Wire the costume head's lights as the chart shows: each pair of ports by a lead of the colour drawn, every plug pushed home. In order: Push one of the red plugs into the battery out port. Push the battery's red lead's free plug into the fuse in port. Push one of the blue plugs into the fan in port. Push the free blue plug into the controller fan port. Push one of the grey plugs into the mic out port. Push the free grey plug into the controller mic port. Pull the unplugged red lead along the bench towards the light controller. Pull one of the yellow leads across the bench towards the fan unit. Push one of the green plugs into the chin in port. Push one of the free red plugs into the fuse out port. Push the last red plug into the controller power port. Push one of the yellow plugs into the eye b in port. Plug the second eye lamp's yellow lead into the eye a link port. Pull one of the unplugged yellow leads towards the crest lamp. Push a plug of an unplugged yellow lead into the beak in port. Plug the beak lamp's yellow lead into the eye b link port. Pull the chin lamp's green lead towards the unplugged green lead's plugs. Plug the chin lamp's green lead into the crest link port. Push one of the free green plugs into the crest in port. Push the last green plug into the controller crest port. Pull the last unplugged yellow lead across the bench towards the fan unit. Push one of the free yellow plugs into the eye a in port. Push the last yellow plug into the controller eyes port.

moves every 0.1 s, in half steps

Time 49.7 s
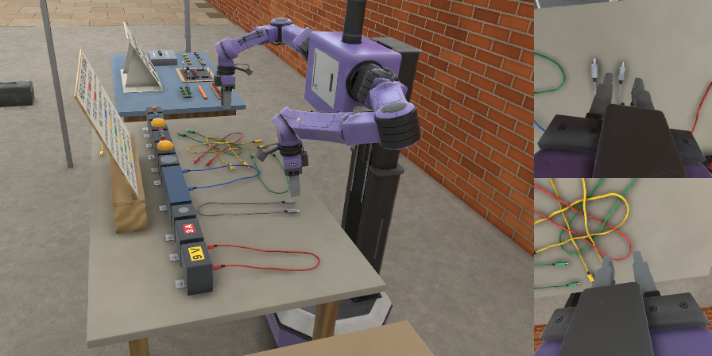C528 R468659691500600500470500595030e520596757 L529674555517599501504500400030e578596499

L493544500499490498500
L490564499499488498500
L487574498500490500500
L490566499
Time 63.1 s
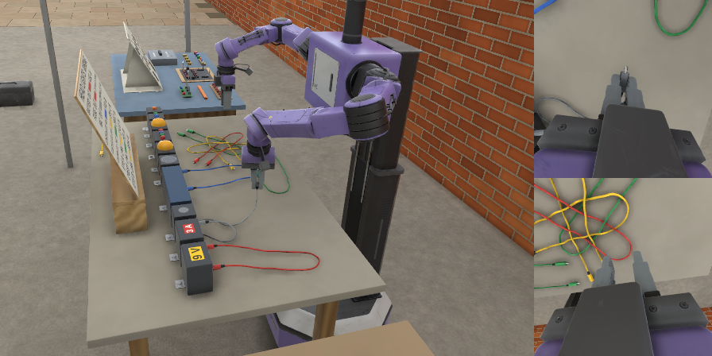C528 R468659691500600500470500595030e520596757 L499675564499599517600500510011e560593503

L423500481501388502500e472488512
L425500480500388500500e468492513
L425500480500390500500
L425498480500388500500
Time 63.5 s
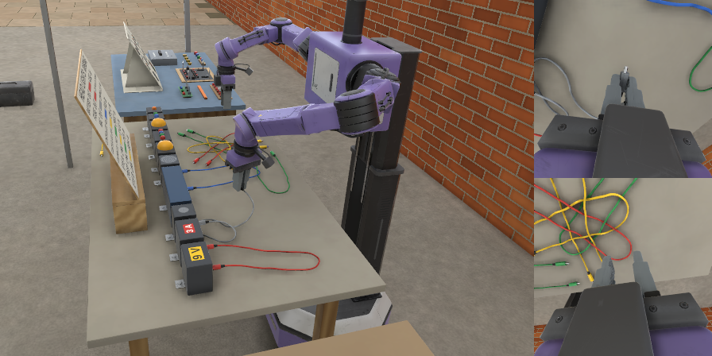C528 R468659691500600500470500595030e520596757 L486675560488598513571499570011e555591505

L425500477500388500500
L425498477498388501500e449482528
L426500479498388501500
L426504479498392501500
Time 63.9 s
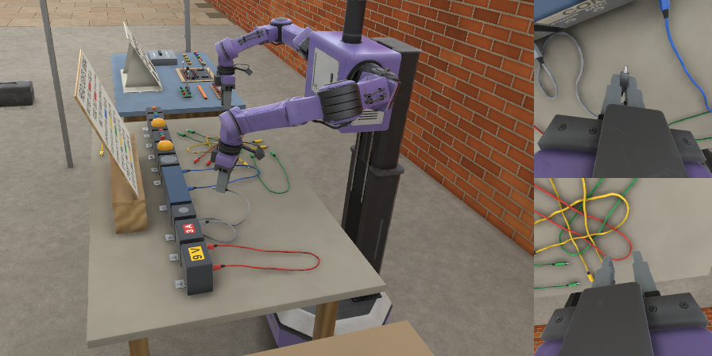C528 R468659691500600500470500595030e520596757 L473675556483599502511500599011e546587510

L429518480500408500500
L434534480501430502500e445510540
L447544483501456502500e458524530
L462544488e472530519
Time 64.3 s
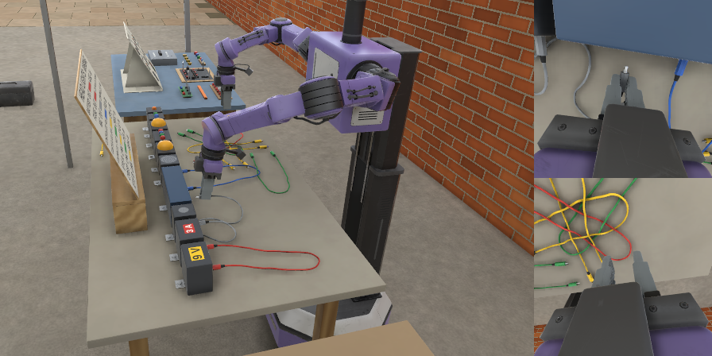C528 R468659691500600500470500595030e520596757 L463680553484599496473500596011e536588517

L480530494
hold
hold
hold
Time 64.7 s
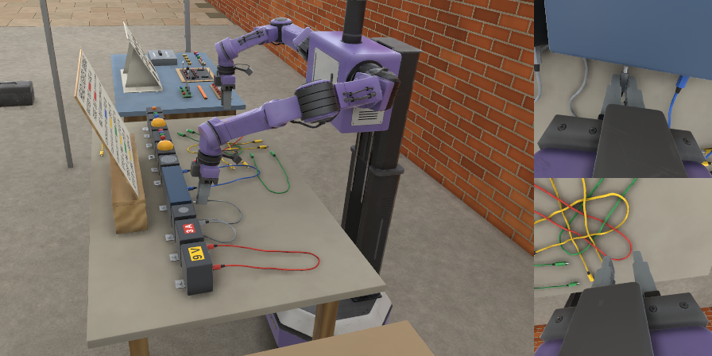C528 R468659691500600500470500595030e520596757 L460684553483599495470500596011e534590519

L495498496499500498500
L491498494
L486498492
L484498493
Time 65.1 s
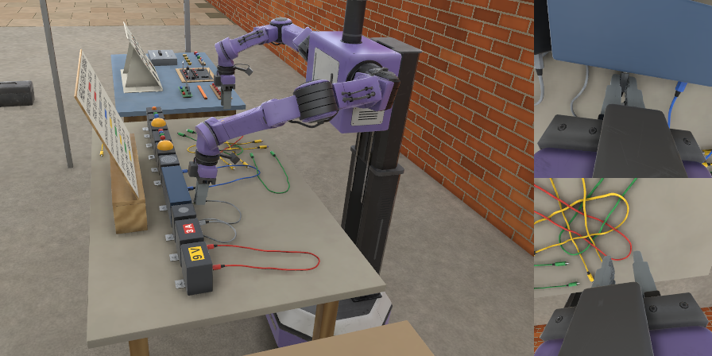C528 R468659691500600500470500595030e520596757 L458684552484599495470500596011e533590519

L482498494
L482500494
L481500493
L481500493
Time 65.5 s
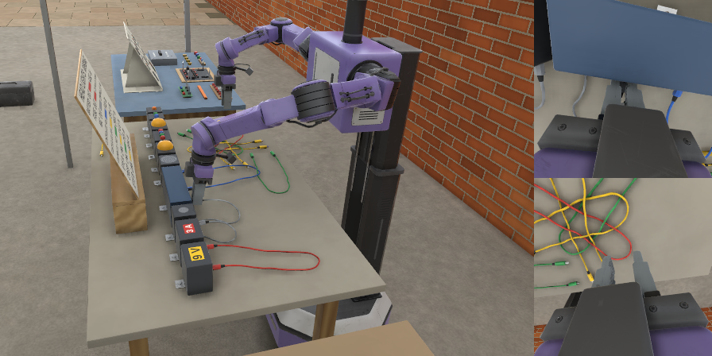C528 R468659691499600500470500595030e520596757 L456683551485599495471500596011e531591521

L481500493
hold
hold
hold
L481500493
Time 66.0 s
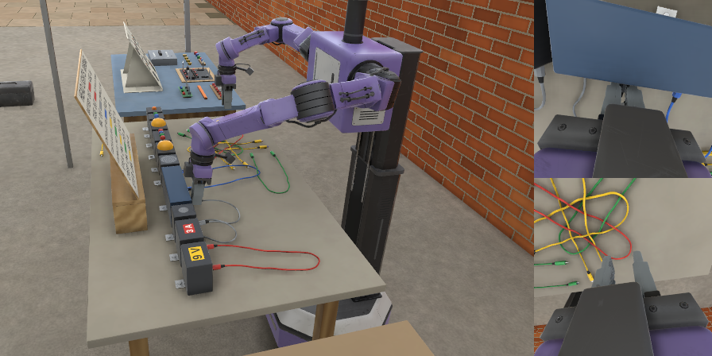C528 R469658691499600500470500595030e520596757 L456683551486599495471500596011e531591521

L479500492
L477498493
L482498494
hold
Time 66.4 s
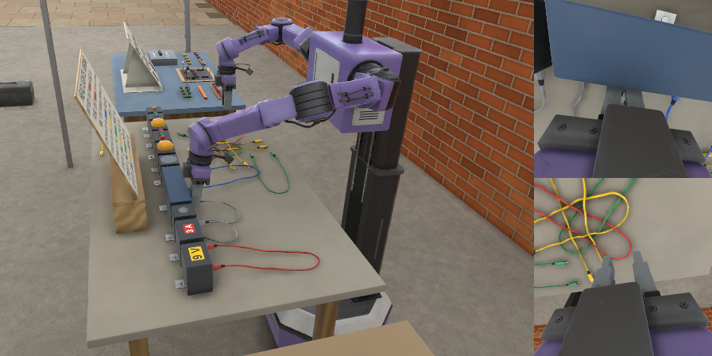C528 R469658691499600500470500595030e520596757 L455684551486599495471500596011e530592522

hold
hold
R507514503500520500500 L481498493
R518528510500542500500 L479498492
R534546517499568498500
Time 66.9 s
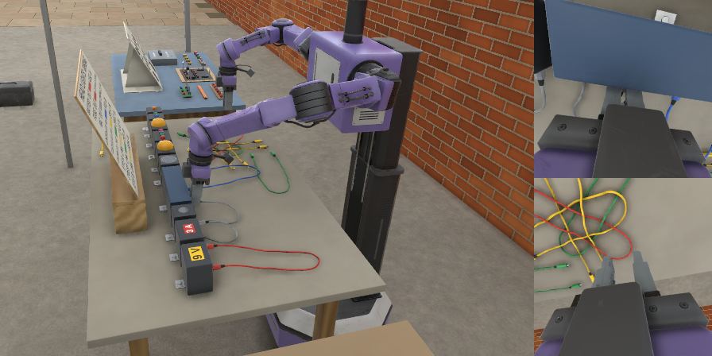C528 R469659692499600500476500597030e522598757 L455684551487599495471500596011e530592522

R540558520499584498500 L481498493
R545562520501592497500 L488498496
R542558519502588499500 L496498498499500505516
R533544515502570499500 L497498499
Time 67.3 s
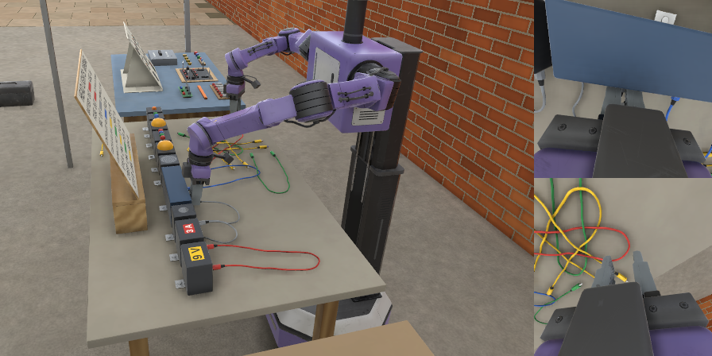C528 R477669695500600500525500597030e531607760 L455684551486599495470500596011e530591522

R523532512500548500500
R514516508500526500500
hold
L502498499
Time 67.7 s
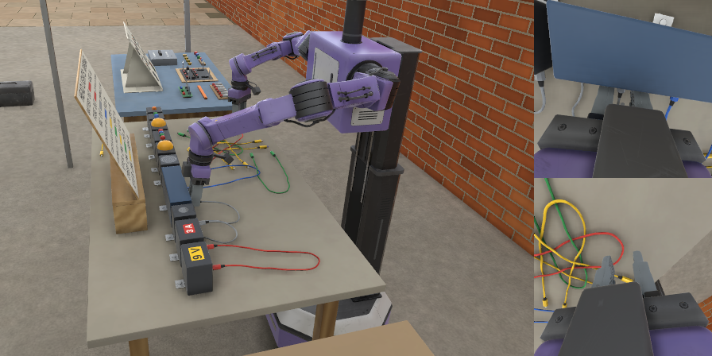C528 R481674697500600500551500586030e536610760 L454683551485599495470500596027e530591522

R501500497 L502490499
L513466499e517486485
L530440496
L562430467501498497500
